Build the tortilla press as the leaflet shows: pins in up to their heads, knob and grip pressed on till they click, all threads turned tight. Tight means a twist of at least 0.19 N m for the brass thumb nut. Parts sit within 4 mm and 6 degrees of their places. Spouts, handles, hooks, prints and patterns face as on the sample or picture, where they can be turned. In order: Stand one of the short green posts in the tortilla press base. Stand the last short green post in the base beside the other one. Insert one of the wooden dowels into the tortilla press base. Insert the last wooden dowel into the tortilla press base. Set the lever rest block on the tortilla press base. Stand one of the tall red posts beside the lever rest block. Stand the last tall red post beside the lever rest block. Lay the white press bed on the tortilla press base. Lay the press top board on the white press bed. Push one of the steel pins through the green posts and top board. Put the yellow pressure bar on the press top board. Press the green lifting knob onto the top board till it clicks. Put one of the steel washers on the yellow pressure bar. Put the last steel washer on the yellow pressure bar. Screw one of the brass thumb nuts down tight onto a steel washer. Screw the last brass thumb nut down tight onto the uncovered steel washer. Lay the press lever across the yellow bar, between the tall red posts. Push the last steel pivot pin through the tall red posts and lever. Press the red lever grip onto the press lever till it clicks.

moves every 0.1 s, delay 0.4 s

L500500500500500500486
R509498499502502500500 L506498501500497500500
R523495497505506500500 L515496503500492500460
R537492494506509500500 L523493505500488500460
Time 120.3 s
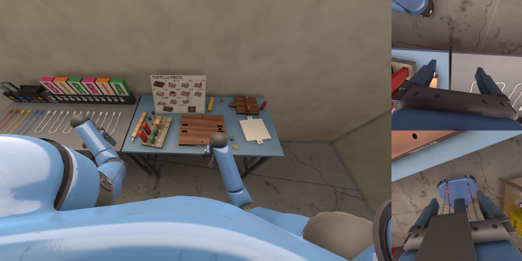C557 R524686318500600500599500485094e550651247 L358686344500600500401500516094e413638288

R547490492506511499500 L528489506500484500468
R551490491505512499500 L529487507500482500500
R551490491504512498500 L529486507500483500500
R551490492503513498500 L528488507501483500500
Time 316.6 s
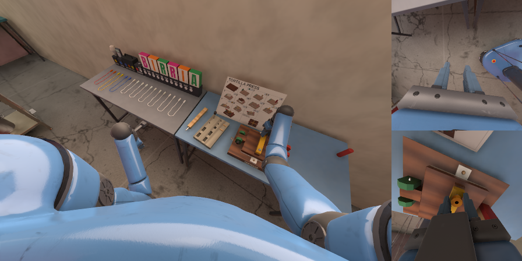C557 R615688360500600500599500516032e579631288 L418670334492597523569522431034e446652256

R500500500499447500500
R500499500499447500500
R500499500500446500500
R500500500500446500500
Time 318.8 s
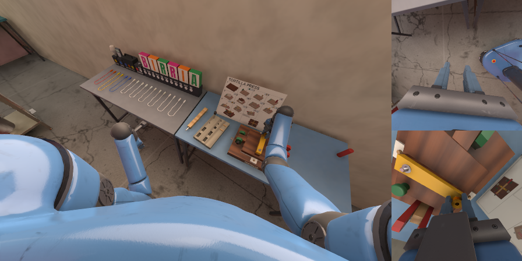C557 R614688360500600500483500598025e580631288 L418670334492597523569522431034e447652255

R501500499500555499500
R500500499500555500500
R500500499500555500500
R500499498500554499500
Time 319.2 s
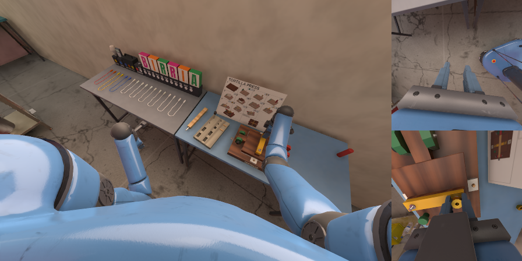C557 R614688360500600500561500580025e580631288 L418670334492597523569522431034e446652255

R500499498500554499500
R500499499501554500500
R500499500501554500500
R499499500500554499500
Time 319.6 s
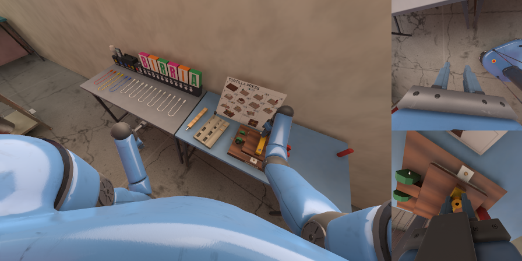C557 R614688360500600500600500508025e580631288 L418670334492597523569522431034e446652255

R499499500500554500500
R500499500500554500500
R500499500500554500500
R500499500500554499500
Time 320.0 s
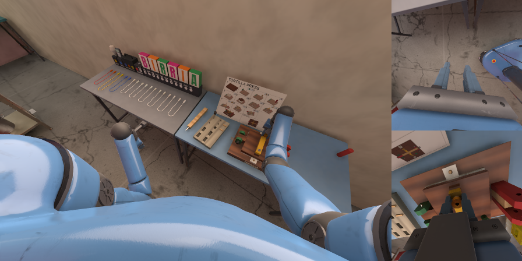C557 R615688360500600500573500432025e579631288 L418670334492597523569522431034e446652255

R500499501500554499500
R500499501501554500500
R500499501501554500500
R500499500500554499500
